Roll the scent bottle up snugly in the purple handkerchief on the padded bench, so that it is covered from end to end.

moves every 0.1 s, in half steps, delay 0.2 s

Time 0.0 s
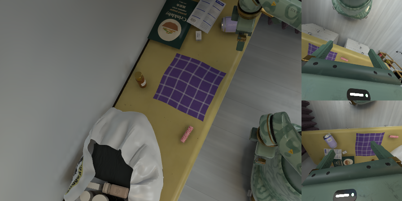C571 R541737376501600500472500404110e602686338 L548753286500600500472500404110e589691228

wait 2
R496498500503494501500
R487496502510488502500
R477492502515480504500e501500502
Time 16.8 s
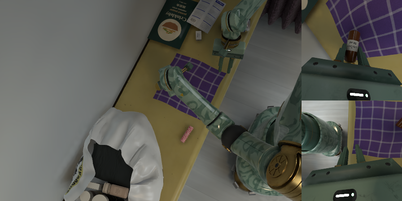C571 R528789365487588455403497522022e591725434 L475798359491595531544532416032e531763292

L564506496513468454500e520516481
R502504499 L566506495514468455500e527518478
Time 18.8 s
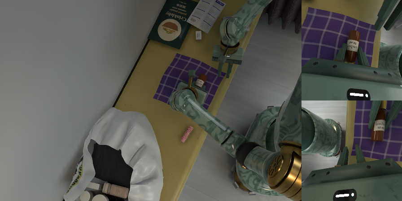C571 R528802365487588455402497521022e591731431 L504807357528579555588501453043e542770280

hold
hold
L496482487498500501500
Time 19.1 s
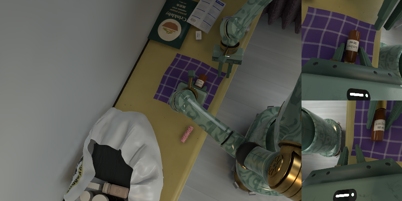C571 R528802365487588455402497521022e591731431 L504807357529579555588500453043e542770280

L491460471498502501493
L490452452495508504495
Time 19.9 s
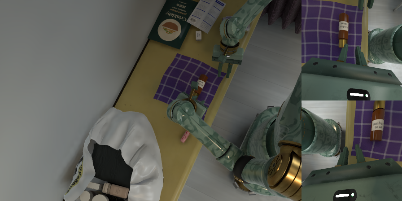C571 R528802365487588455402497521022e591731431 L503798334530586541577504436023e539772266

L525518473
L518512487
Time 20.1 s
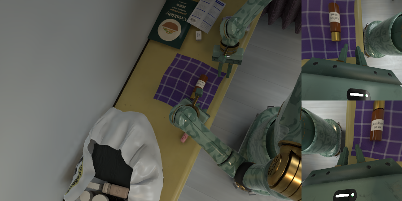C571 R528802365487588455402497521022e591731431 L506800328530588536573504431023e540773262

L508506494
L504502498
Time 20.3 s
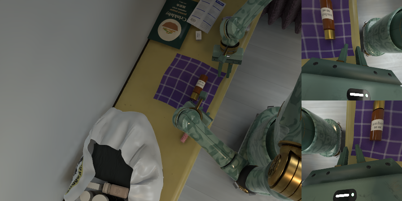C571 R528802366487588455402497521022e591731431 L508801327530589536572504431023e542773261

hold
hold
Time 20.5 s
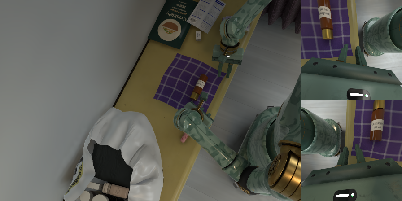C571 R528802365487588455402497521022e591731431 L508802327530589535572503431023e543773260

L500500500
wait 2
R499506498 L497508499
R499512498 L496516497
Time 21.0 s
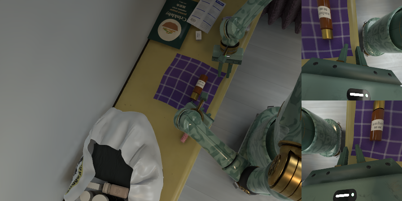C571 R528802365487588455402497521022e591731431 L508802327530589535572503431023e543773261

R499518498 L496522497
R499520498 L497522499
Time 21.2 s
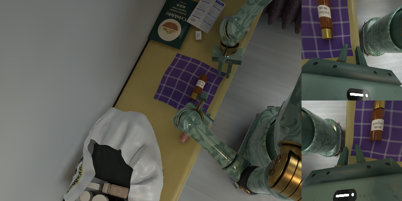C571 R528803365487588455402497521022e590732431 L508804326530589535572503431023e543774261

R499520498 L499522498
R499518498 L500518500e512502506
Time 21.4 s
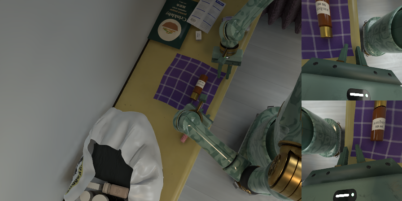C571 R527805365487588455402497521022e590733430 L508806326530589535572503431023e544774261

R496510500 L496512502e507502510
R490504503500502500490 L494512505500500500488
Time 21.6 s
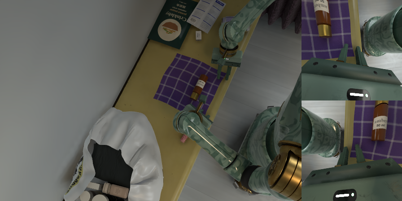C571 R527807365487588455402497521022e590734429 L507807326530588536572503431024e545774261

R487504504 L491512509
R488506503500500500497 L487512511
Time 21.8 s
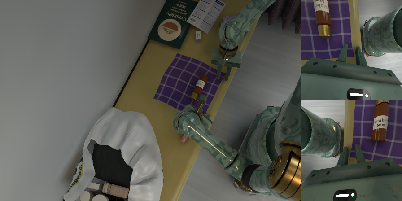C571 R526807365487588455402496522012e589734429 L507807327531588536572503431025e544774262

R491506504500500500494
L495512507499500503493
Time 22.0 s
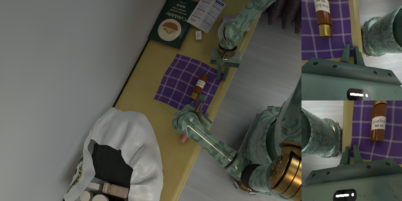C571 R525807365486588455402496522009e589734429 L506807327531588536572503431013e543774263

L496512506501500502493
L501512502501500502495
